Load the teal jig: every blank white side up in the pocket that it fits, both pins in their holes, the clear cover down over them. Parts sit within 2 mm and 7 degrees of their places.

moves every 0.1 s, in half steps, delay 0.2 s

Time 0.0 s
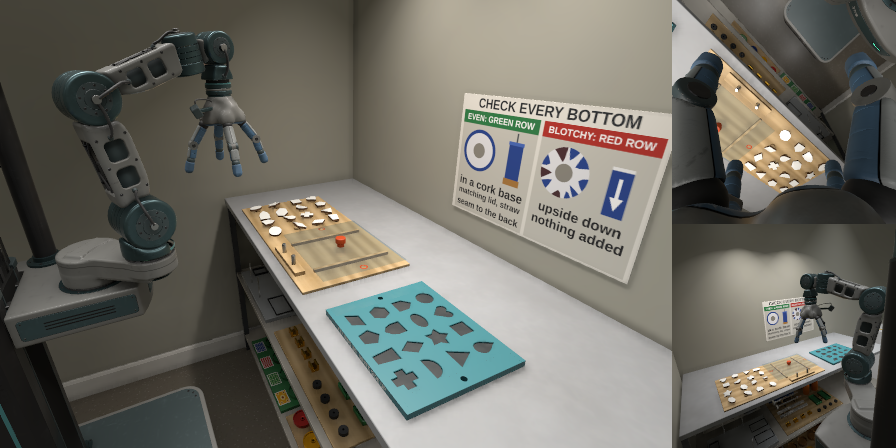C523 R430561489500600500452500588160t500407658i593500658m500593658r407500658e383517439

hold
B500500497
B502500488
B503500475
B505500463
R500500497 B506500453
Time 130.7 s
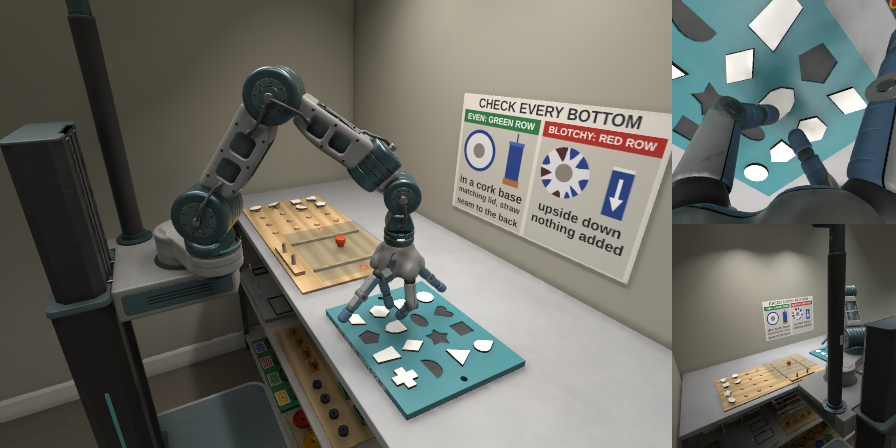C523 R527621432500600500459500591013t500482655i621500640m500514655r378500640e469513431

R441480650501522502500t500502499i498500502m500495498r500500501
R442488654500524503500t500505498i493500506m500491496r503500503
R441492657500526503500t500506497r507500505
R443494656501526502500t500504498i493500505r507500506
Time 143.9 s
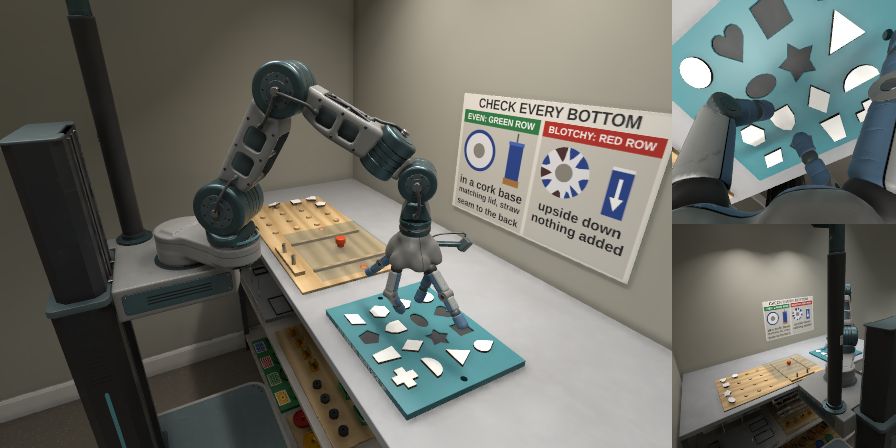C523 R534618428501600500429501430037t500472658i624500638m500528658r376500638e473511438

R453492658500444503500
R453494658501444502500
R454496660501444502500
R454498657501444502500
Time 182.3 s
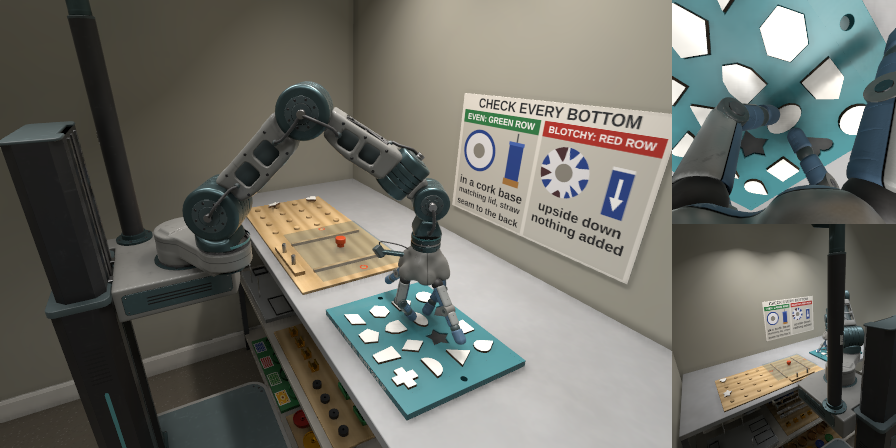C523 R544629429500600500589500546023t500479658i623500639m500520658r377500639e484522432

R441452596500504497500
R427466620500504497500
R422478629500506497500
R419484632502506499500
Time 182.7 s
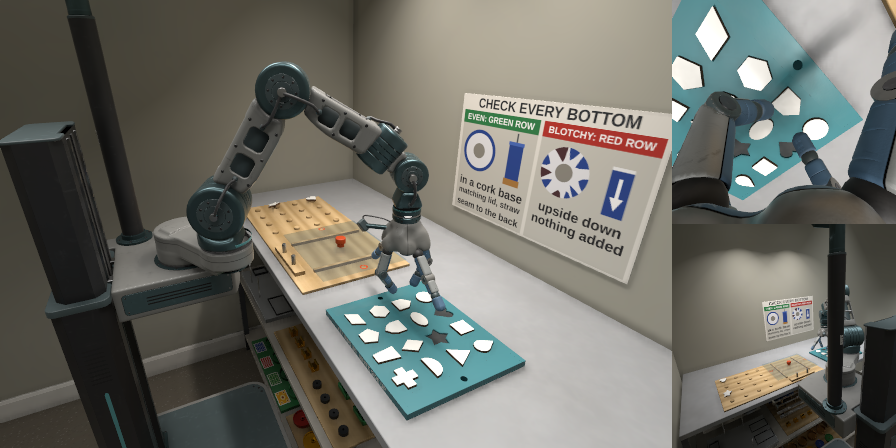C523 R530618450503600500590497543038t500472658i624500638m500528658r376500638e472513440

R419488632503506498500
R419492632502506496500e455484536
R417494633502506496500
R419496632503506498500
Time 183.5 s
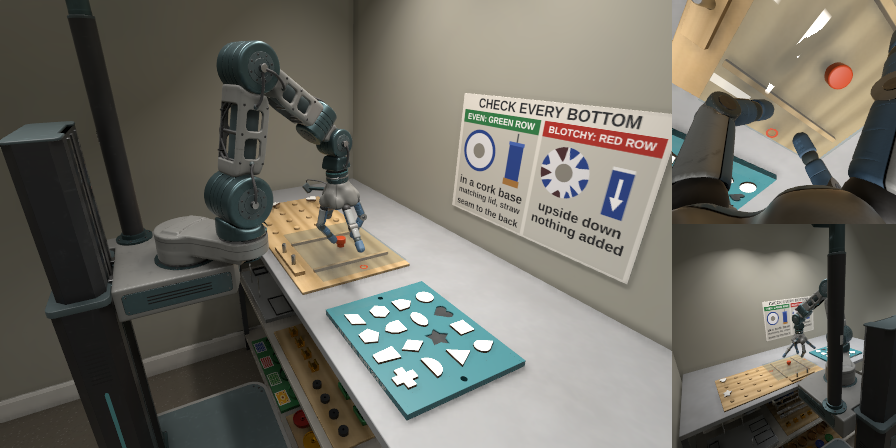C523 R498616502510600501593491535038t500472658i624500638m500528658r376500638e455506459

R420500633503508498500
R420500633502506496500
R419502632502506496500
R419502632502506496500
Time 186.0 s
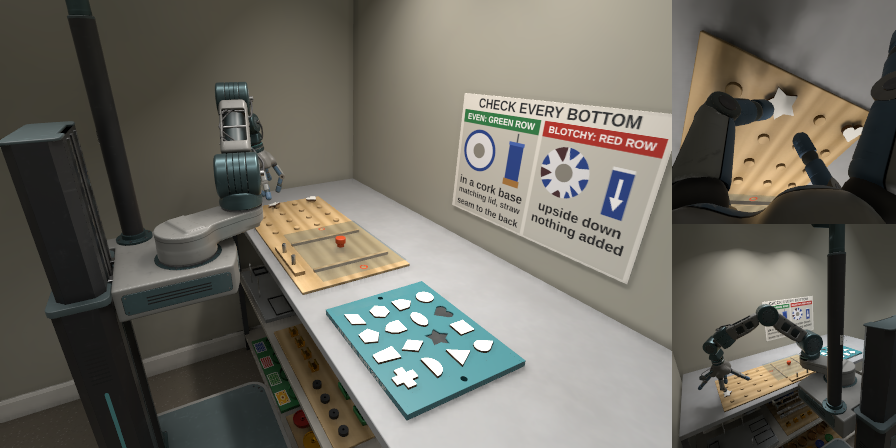C523 R432621609523597503596477516038t500472658i624500638m500528658r376500638e424529542

R508536501
R506528501
R503518500
R503510500
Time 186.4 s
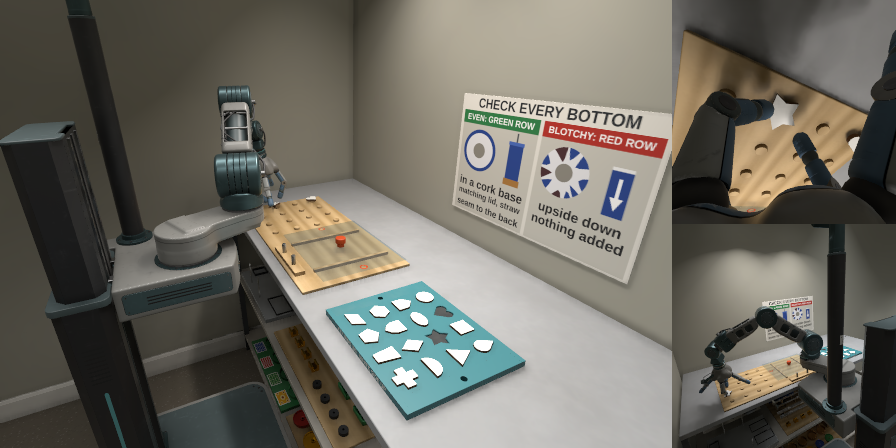C523 R434628609522597503596478515038t500472658i624500638m500528658r376500638e425532544

R502506499
hold
hold
Rt500505500m500494500
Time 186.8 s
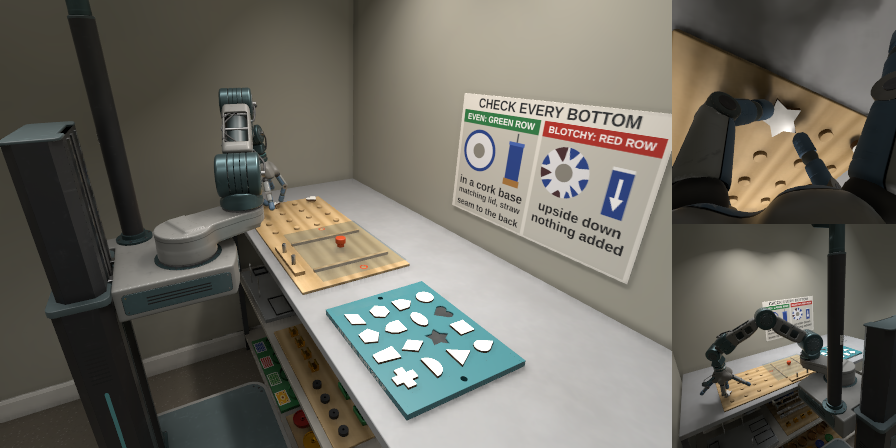C523 R434631609522598503596478515038t500472658i624500638m500528658r376500638e425533545

hold
Rt500505500
Rt500505500m500494500
Rt500505500m500494500
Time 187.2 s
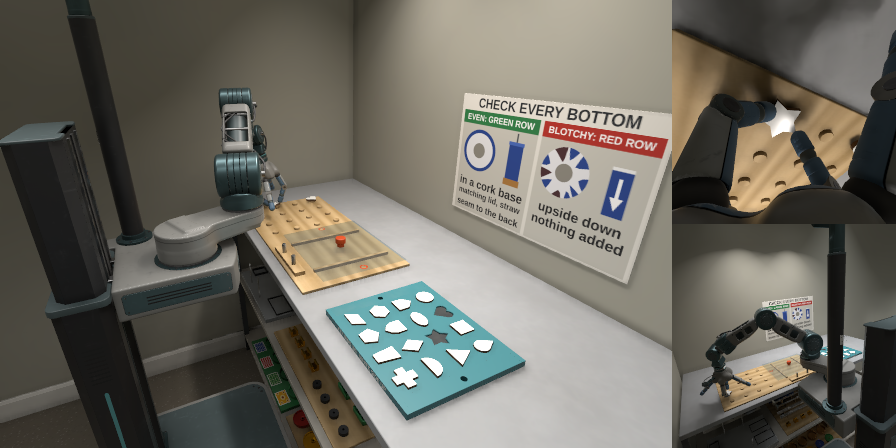C523 R434631609522598503596478515028t500476658i624500638m500523658r376500638e425533544

Rt500506500m500494500
Rt500503499m500500499
Rt500504497i499500501m500492496r501500501
Rt500508496i495500505m500486493r504500503
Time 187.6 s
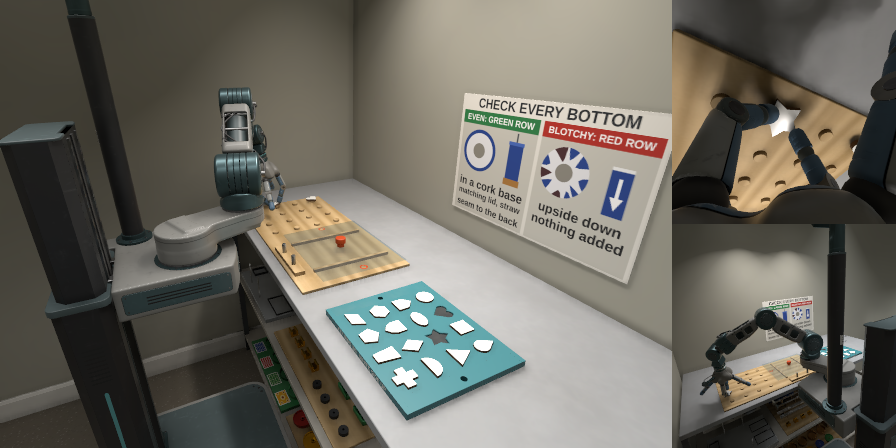C523 R434630609522598504596478515023t500480658i624500638m500522659r376500638e425533544

Rt500510495i493500506m500481491r507500506
R502498499r507500506
R500486500i493500505r507500505
R500472500i493500505r507500505
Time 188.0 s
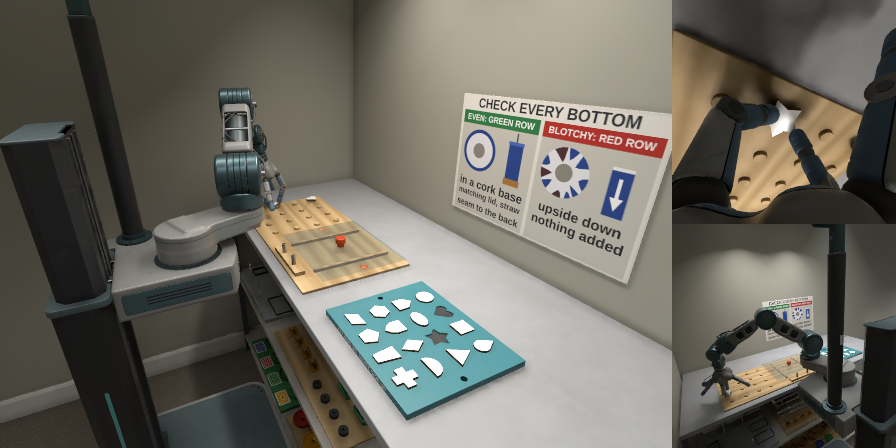C523 R434630609522598503596478515023t500480657i617500644m500522658r382500644e425533544

R500464500i493500505r507500505
R500466500i493500505r507500505
R500478500i493500505r507500505
Ri493500504r507500504
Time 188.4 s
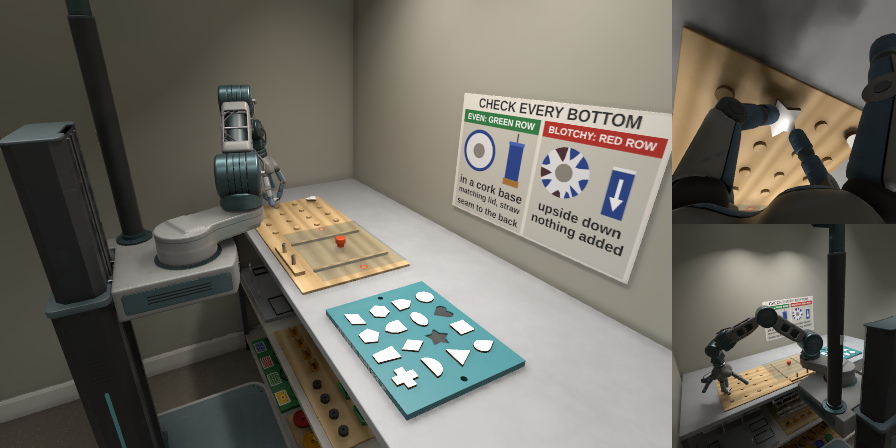C523 R434624609522598504596478515023t500480657i610500649m500522658r389500649e425530543

Ri493500504r506500504
hold
Ri495500503r504500502
R502496499i496500502r501500500
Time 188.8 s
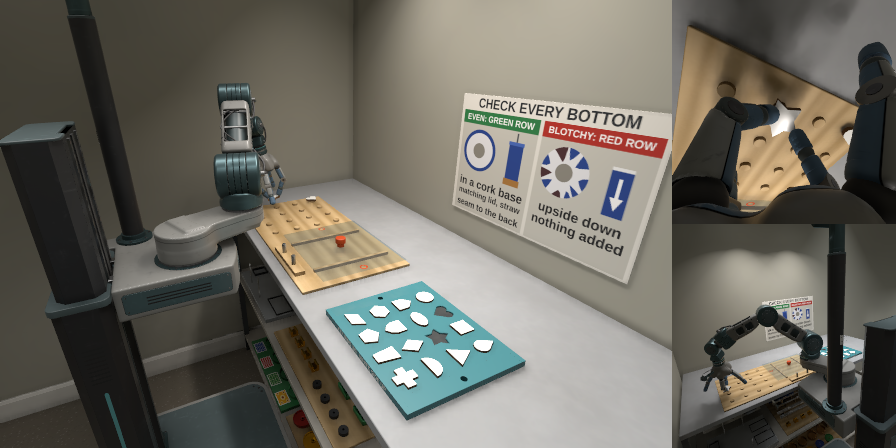C523 R434623609522598504596478515023t500480657i603500653m500522658r397500653e425530542

R503486495
R514478476r501500500
R530472448501498502500i498500500r503500501e533470448
R552472415500496503500r504500502
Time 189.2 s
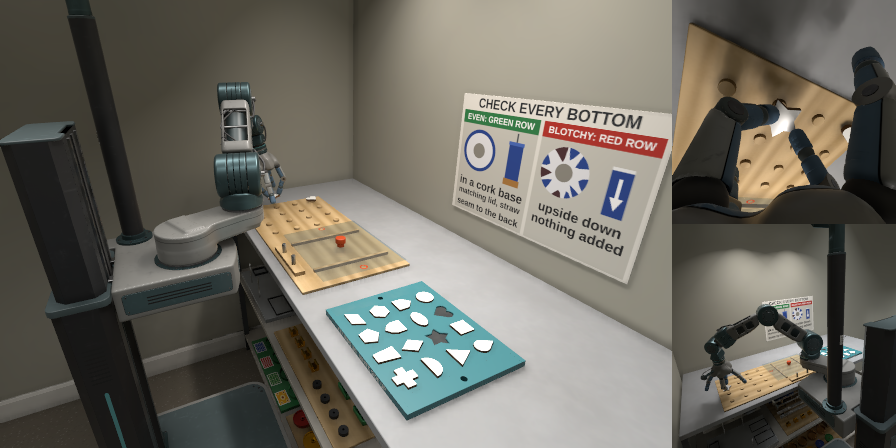C523 R436620606522597504596478516023t500480657i599500655m500522658r399500654e426528540

R570478385498494504500
R577486369497494505500
R582492363497494505500
R584496358497494505500
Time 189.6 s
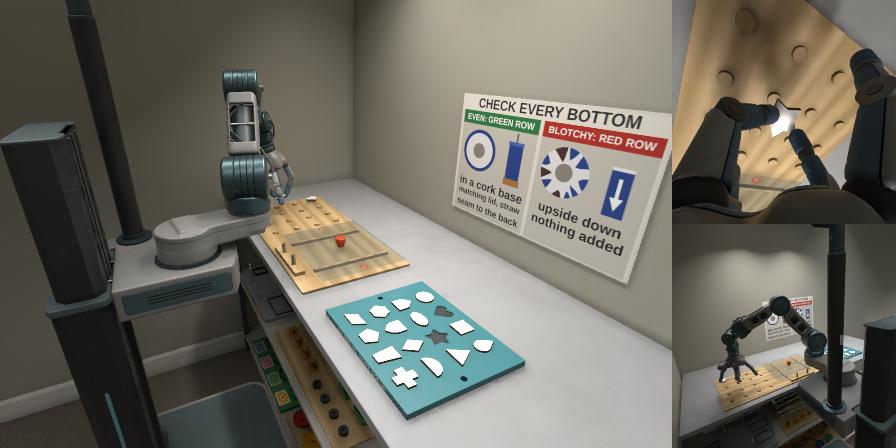C523 R448616586520598504596480519023t500480657i597500655m500522658r402500656e438517520

R584498358497494505500
R584500358497494505500
R584500358497494505500
R584500358497496505500
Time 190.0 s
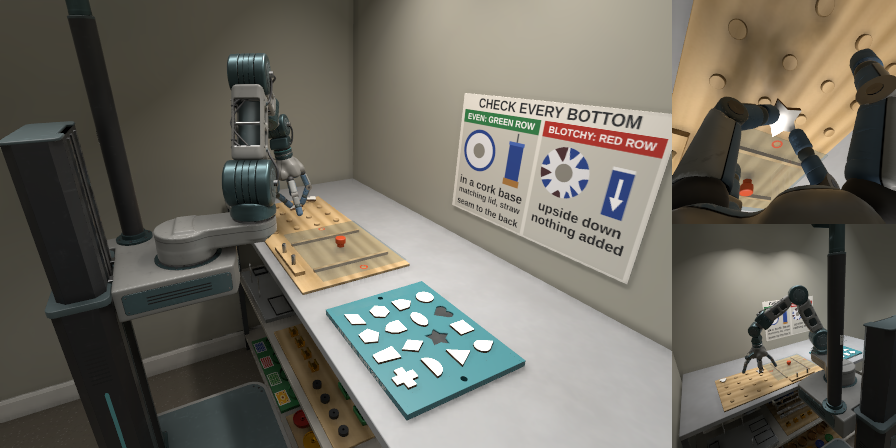C523 R466616556516599504596483524023t500480657i597500655m500522658r402500656e449509495

R584500361495496504500
R584500361495494504500
R584500361497494505500
R584500358497494505500
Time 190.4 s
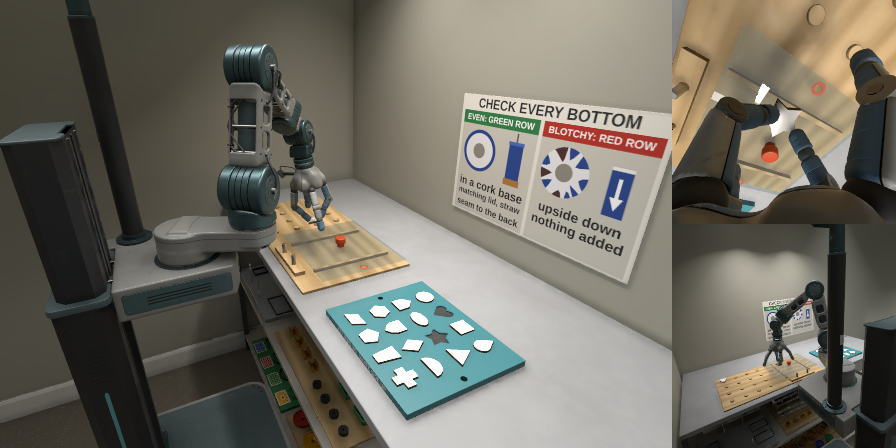C523 R484616527513599503595487529023t500480657i597500655m500522658r402500656e454506473

R584502358498494504500
R582504360498494504500
R584504361498494504500e519506441
R585506360497494502500e527510448
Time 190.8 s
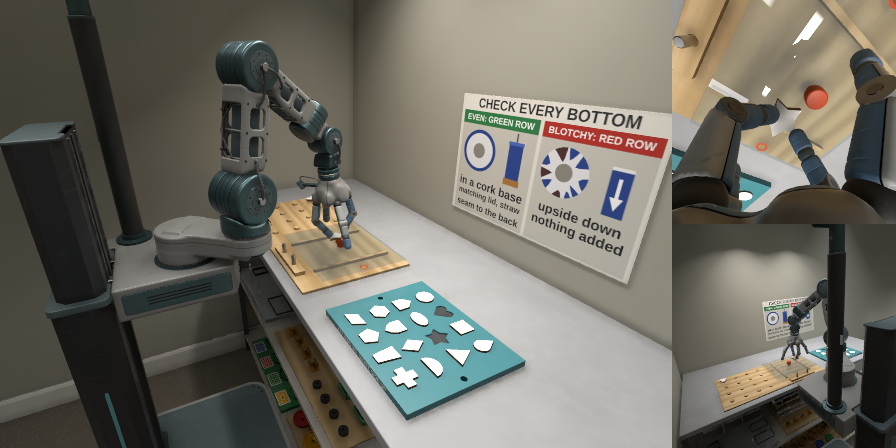C523 R502616497509600503594491533023t500480657i597500655m500522658r402500656e455506457

R584506358497494502500e534512453
R584508361497494502500e541516455
R584510361498494504500
R582512360498494504500
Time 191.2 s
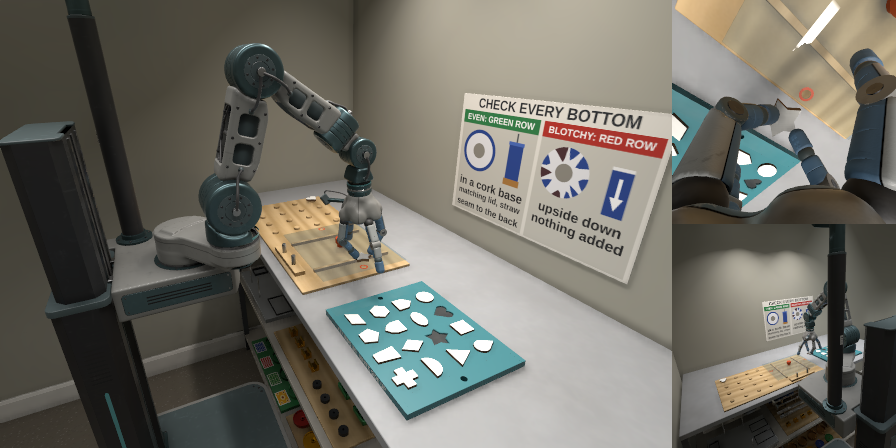C523 R520617467506600502593494537023t500480657i597500655m500522658r402500656e462508446

R584512361497494502500
R583514364497494502500
R582518365498494504500
R573522380
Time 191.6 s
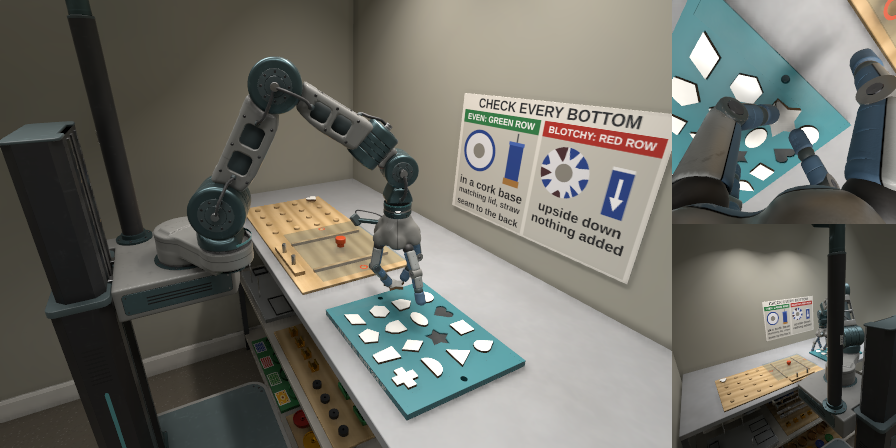C523 R539621434502600501591498542023t500480657i597500655m500522658r402500656e476515436

R562522402498496501500
R545518431497496500500
R527514460
R513508484
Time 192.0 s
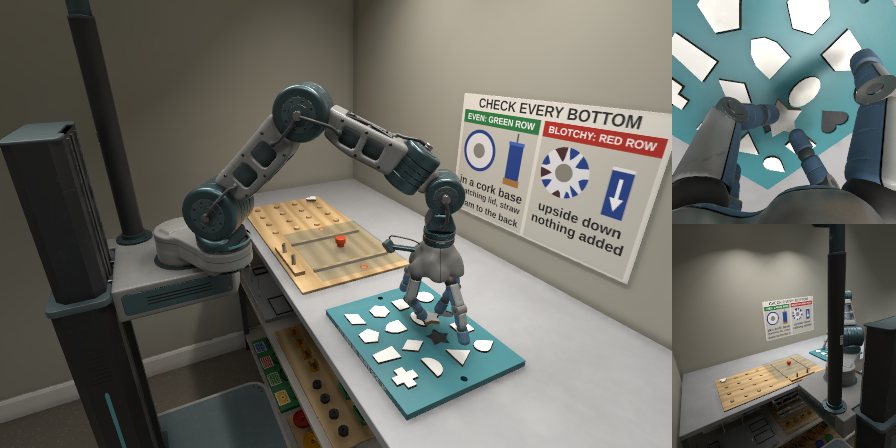C523 R551625415500600501589500545023t500480657i597500655m500522658r402500656e487526426

hold
R501500502
hold
hold
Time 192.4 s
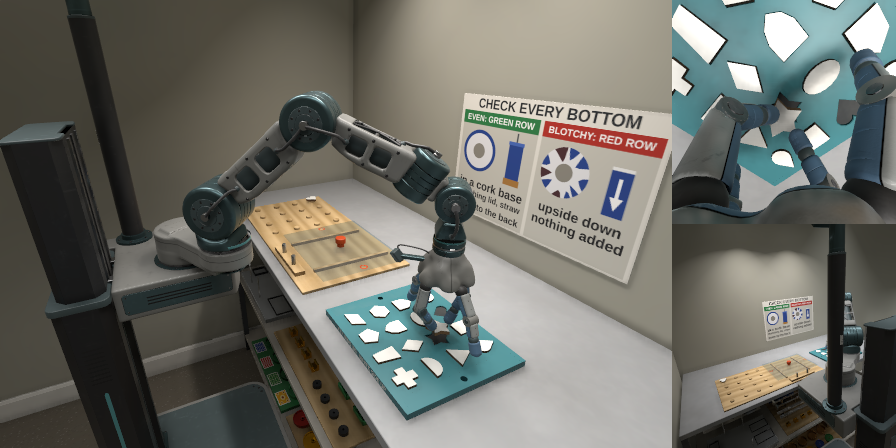C523 R552626414500600500589500545023t500480657i597500655m500522658r402500656e489527425

hold
hold
hold
R501498502
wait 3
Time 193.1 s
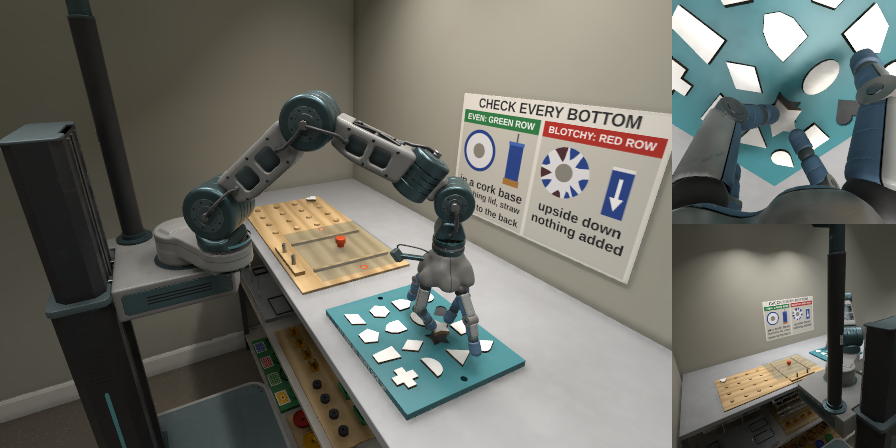C523 R552626414501600500589500545023t500480657i597500655m500522658r402500656e489527426

R502516499501498502500
R503528500
R501528502
R501518502
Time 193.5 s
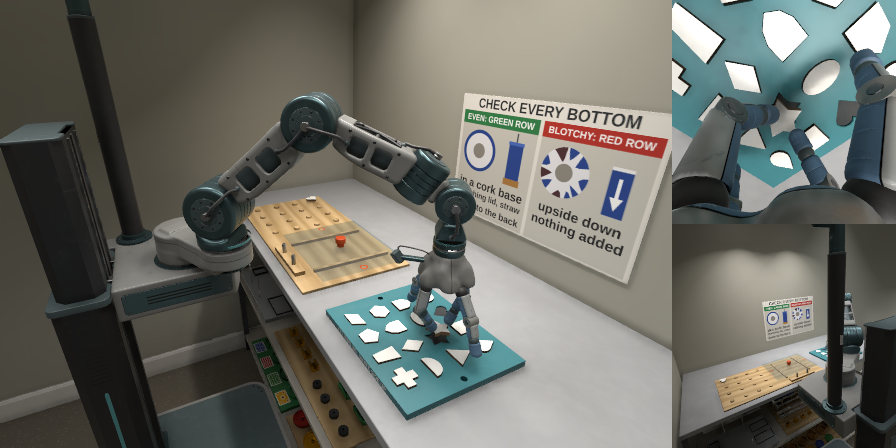C523 R552629414500600501589500545023t500480657i597500655m500522658r402500656e490529425

R498512501
R500510500
R500506500
R500504500
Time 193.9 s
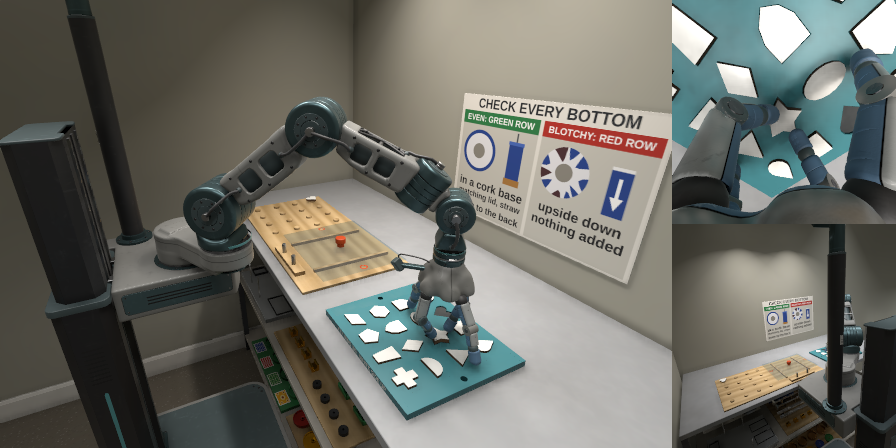C523 R552632414500600501589500545023t500480657i597500655m500521658r402500656e491530425

hold
R499504498498500501500
hold
hold
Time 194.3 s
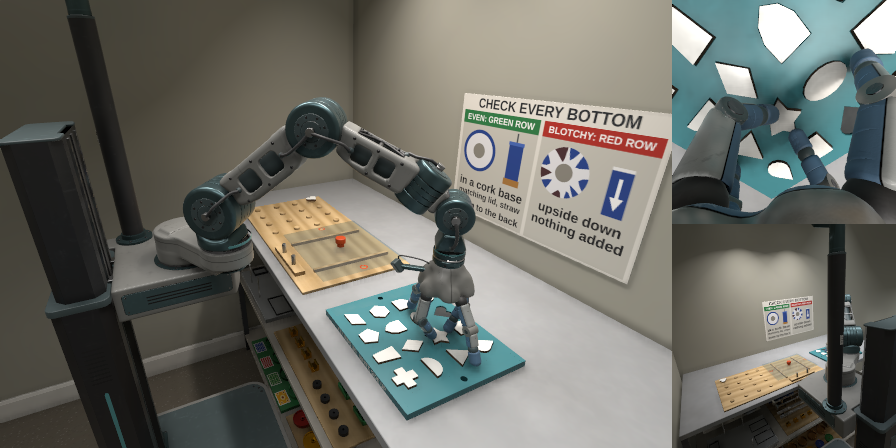C523 R552632414500600500589500546023t500479658i597500655m500521658r402500656e491530425

Rm500482491
Rt500507497i507500497m500487494r494500497
Rt500501498i519500489m500496497r485500491
Rt500496500i520500488m500503499r481500489
Rt500496500i519500487m500504500r479500485
Rt500496501i513500490m500505501r486500489
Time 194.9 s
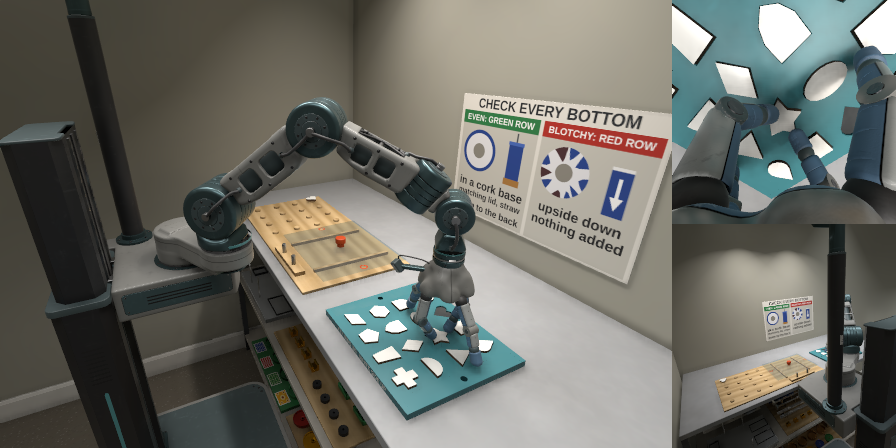C523 R552632414500600500589500546023t500479657i608500650m500521657r394500651e491530425

R500500500t500498500
R500492503m500504501
R498480507t500495500m500510501
R490460526500498500500m500507500r499500499
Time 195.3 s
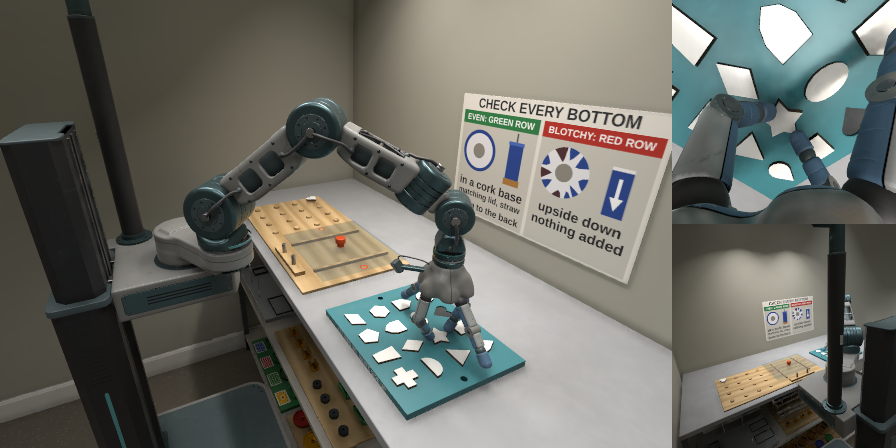C523 R552632414500600500589500545030t500475657i623500639m500524657r377500639e491530426

R482446551m500503500e468466521
R468448587500498500500t500499500
R456460617500496500500
R449472638501494502500
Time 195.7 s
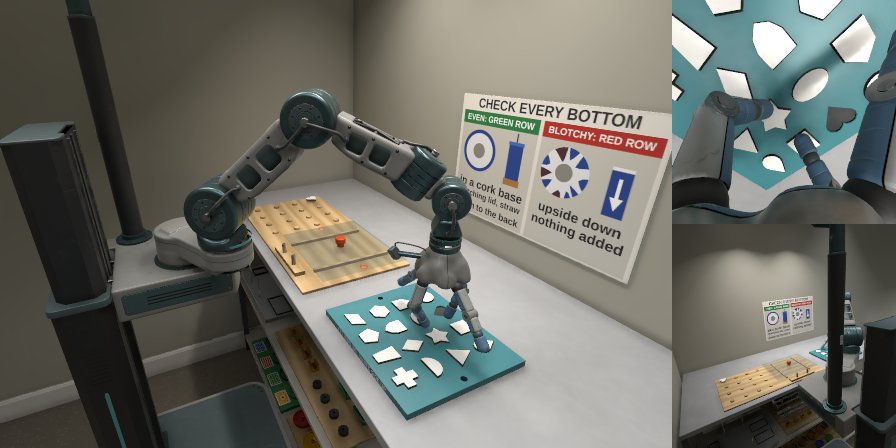C523 R548622424500600500589500546041t500470658i624500638m500530658r376500638e485523430

R446480643501492502500
R446486643501492502500
R444490645501492502500
R445494646501492502500
